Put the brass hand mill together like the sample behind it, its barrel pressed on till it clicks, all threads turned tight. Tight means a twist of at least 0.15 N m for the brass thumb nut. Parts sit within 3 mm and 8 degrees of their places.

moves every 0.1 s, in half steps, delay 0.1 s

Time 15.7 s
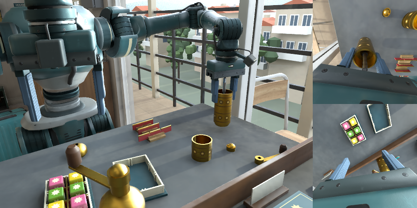C521 R463540339500600500599500517092e387486344 L549565428500600500405500467055e540505501

L440450428500524500500
L433468420500526500500
L433480420500526500500e500466418
L437490425500526500500e495468422
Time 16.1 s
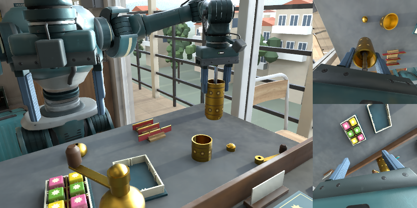C521 R463540339500600500599500517092e387486344 L537556413500600501401500484055e541498486

L449494441499520499500
L464498459497514500500
L481498477499508501500
hold
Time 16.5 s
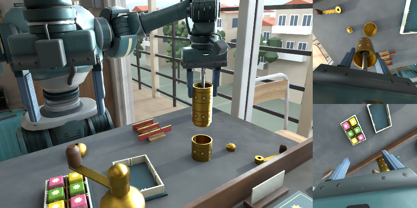C521 R463540339500600500599500517092e387486344 L527555402500600500400500498055e540495476

hold
hold
hold
hold
L500498486
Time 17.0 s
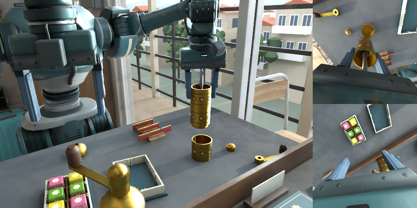C521 R463540339500600500599500517092e387486344 L527555401500600500400500498055e540495475

L499500470
L499504452
L499506443
L500514456
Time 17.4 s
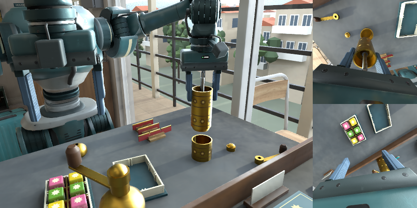C521 R463540339500600500599500517092e387486344 L527556394500600500400500498055e539495467

L499520479
L500524494
L500520500
L499518501
